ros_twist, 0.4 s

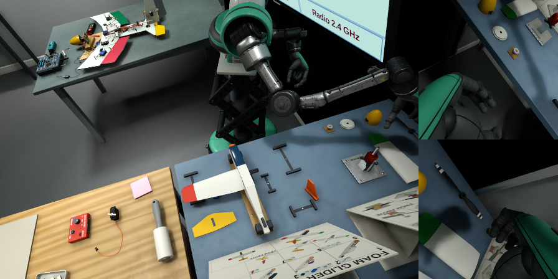R 570 -452 169, 3 -41 -91, 91 40 -15, 86, tips 16 -19 120, 23 80 105, 5 84 112, -13 78 106, -32 69 91. L 236 -162 99, -42 -76 -50, -86 15 48, 28, tips 15 -25 124, 24 -68 125, 6 -68 125, -10 -40 66, -22 -39 60. Base. Camera 93 -1056 861, -21 57 -79, 98 16 -14

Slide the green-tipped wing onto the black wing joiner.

right_twist: {linear: {x: 0.118, y: -0.071, z: -0.183}, angular: {x: 0.00, y: 0.01, z: -0.03}}
right_gripper: {position: 0.086}
right_thumb: {thumb_x: 0.000, thumb_y: 0.000, thumb_z: 0.000}
right_index: {index_x: 0.000, index_y: 0.000, index_z: 0.000}
right_middle: {middle_x: 0.000, middle_y: 0.000, middle_z: 0.000}
right_ring: {ring_x: 0.000, ring_y: 0.000, ring_z: 0.000}
right_little: {little_x: 0.000, little_y: 0.000, little_z: 0.000}
left_twist: {linear: {x: 0.000, y: 0.000, z: 0.000}, angular: {x: 0.00, y: 0.00, z: 0.00}}
left_gripper: {position: 0.028}
left_thumb: {thumb_x: 0.000, thumb_y: 0.000, thumb_z: 0.000}
left_index: {index_x: 0.000, index_y: 0.000, index_z: 0.000}
left_middle: {middle_x: 0.000, middle_y: 0.000, middle_z: 0.000}
left_ring: {ring_x: 0.000, ring_y: 0.000, ring_z: 0.000}
left_little: {little_x: 0.000, little_y: 0.000, little_z: 0.000}
cmd_vel: {linear: {x: 0.000, y: 0.000}, angular: {z: 0.000}}
